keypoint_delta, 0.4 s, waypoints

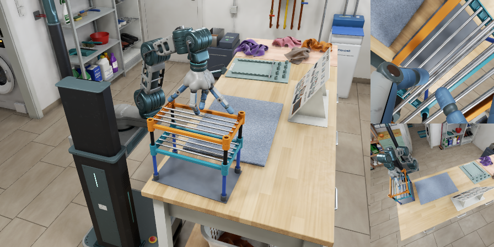R 28 619 1051, 0 100 0, -43 0 -90, 19, tips 0 -19 157, 123 0 139, 0 19 157, -122 0 140. Base. Camera 1812, -2 55 84, 100 4 0

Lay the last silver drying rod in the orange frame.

R502499505498500497503500505t500502499i501500499m500496498r498500498 B500500500
